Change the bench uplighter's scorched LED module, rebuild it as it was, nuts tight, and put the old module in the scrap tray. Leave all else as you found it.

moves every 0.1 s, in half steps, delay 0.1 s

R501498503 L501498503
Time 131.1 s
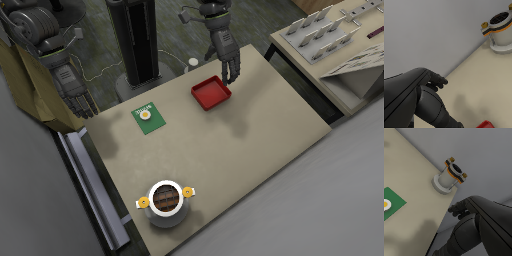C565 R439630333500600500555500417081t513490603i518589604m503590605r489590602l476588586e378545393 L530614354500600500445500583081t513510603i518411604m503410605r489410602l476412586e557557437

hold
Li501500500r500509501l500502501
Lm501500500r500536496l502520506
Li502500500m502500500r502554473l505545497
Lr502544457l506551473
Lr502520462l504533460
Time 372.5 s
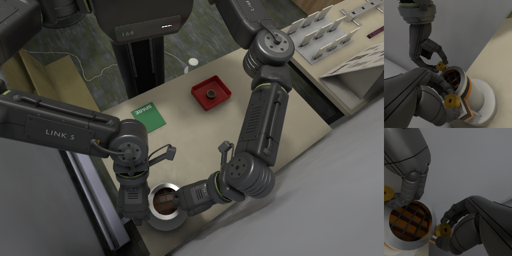C565 R485634263500600500505500400022t513521604i521556606m505556605r492536547l482535543e412565301 L512634269500600500595500531022t513477604i520443605m505443605r492464547l481465542e554587345

R498500504500408500500t500498500i500502500m500503500 L502498505500406500500t500502500i500498500m500498500
R497498505500382500500t500497500i500503500m500504500 L501498507500382500500i500498500m500498500
R497498505500372500500t500498500i500504500r500499502l500499502 L498498508497374501500t500503500e526408519
R496496503499374497500i499503500r500497503 L497498507498376504500m500499500r500502502l501502502e491402505
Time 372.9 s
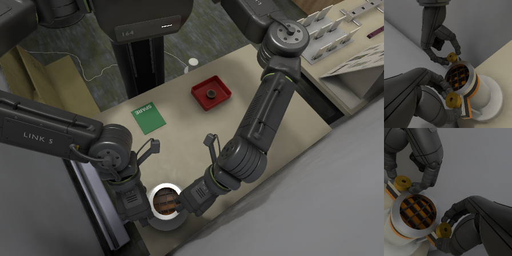C565 R485634263499600501546502411027t513519604i521558606m505559605r492536547l482535543e404566303 L513634268502600501573498568026t513479604i520440605m505441605r492464547l481465542e562581349

R498496499497378496500r500498505l501498505 L497498505498378504500t500502500m500499500r500502505l501502505
R502496496498378495500e495570491 L500498504498376504500m500499500r500501504l500501503
R501496498500370496500 L501498503497370501500r500499504l500501502
R500496500500362496500r500500502 L501498503496364498500t500501500m500499500r500500504l500500503
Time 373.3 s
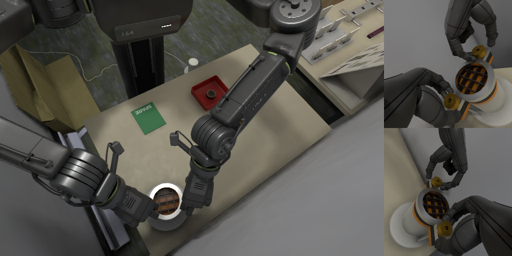C565 R484634263497600501592503462031t513518604i520561606m505561605r492534552l482533547e399571304 L512634269500600501513499599029t513482604i520439605m505440605r492466551l482467546e559567349

R501498503503358495500l500500501e579556473 L500496500496358498500
R504496506501376494500r500500502l500500502 L499494502496378498500l500500503e412526463
R504496506501418494500 L498496504498418499500r500500501
hold
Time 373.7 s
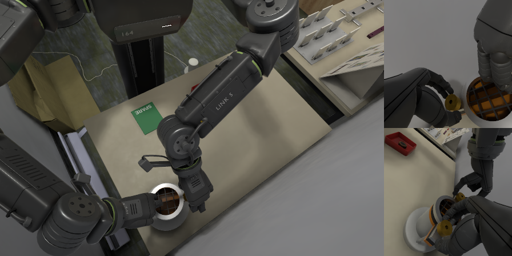C565 R484634263498600500593501536031t513518604i520562606m505561605r492534554l482533549e409581300 L512634269500600500441500581030t513482604i520439605m505439605r492466555l482467549e546565344

hold
Rr500500501
hold
Rt500502500i500496499m500498500 Lt500498500i500502500m500502500
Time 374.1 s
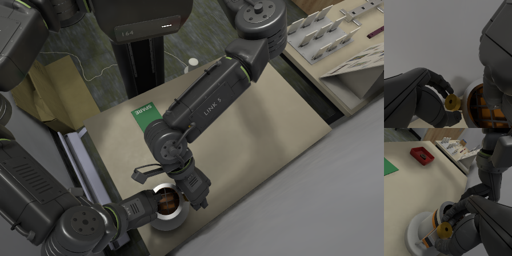C565 R484634263501600500585499552031t513518604i520561606m505561605r492534555l482533550e412582300 L512634269500600500428500569031t513482604i520439605m505439605r492466555l482467550e542568342

Rt500504500i500494499m500496500 Lt500495500i500505500m500504500
Rt500504500i500494500m500496500 Lm500504500e504514500
R503498504499502502500t500504500i500501500m500500501 L502498505500502500500t500496500i500505500m500504500
R501498503499504502500t500501500i499500500m500499500 Lt500499500i500501500m500499500e509518500
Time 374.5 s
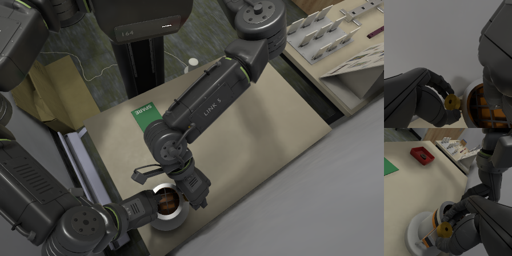C565 R484634263500600500585500552025t513521604i520557605m505559605r492534555l482533550e413582300 L512634269500600500428500569024t513479604i520443605m505442605r492466555l482467550e542568342

R501498503500510500500t500503499i499498499m500497499r500500499 L501498503500510500500t500494498i500503499m500502499r500500499l501500499
R501498503500522500500t501509498i499494499m500494498r500500498l500500498 L501498503500522500500t501487496i499506498m500505498r500500497l501500498e515496505
R501498503500556500500t501515496i499491498m500491497r500500497 L501498503500556500500t501483495i499508498m500507498
R501498503499592502500t501514496l501500498e437470517 L504498502500592500500t501485496i499508498l500500498
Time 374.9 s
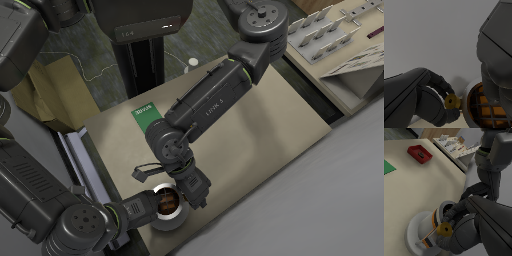C565 R484634263500600500588500547021t513524604i520557605m505558605r492534555l482533550e411582300 L512634269500600500431500573020t513477604i520444605m505445604r492466554l482467549e544569342

R501498503500618500500t501515496i499490498m499491497r500500498l501500498 L504498502500618500500t501487497r500500498l500500498e590512534
R501500503498628499500r500500498 L503498504499628502500t501484495i499510497m500505498r500500498
R501498503499628497500r500500498l500500498 L502498501499628502500r500500498l501500498
R500500504500622496500t500515495r500500498l500500498 L502498501496624503500t501486495r500500498
